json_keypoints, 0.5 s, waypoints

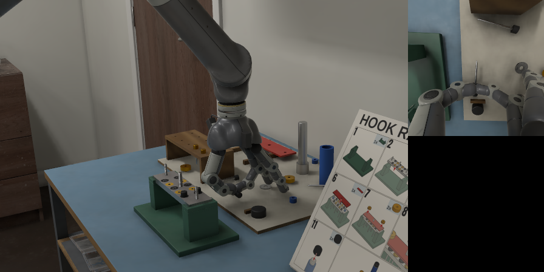R 628 -171 33, 0 -1 -100, 100 -9 0, 0, tips 0 -11 157, 30 105 172, 0 7 159, -30 105 172. Base. Camera -24 -1138 540, 49 82 -31, 85 -53 -5
{"arm": {"points": [627.7, -168.9, 152.6, 617.6, -169.7, 32.7, 637.6, -171.5, 32.7], "thumb": [0.0, -10.7, 156.7], "index": [30.3, 104.6, 171.8], "middle": [0.0, 7.0, 159.0], "ring": [-30.3, 104.6, 171.7]}, "base": [0.0, 0.0, 0.000]}

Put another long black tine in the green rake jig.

{"arm": {"points": [655.4, -189.8, 165.1, 647.5, -188.9, 44.9, 664.2, -200.0, 45.4], "thumb": [0.0, -9.7, 156.5], "index": [30.3, 102.2, 172.5], "middle": [0.0, 5.0, 157.6], "ring": [-30.3, 101.4, 173.0]}, "base": [0.0, 0.0, -0.001]}
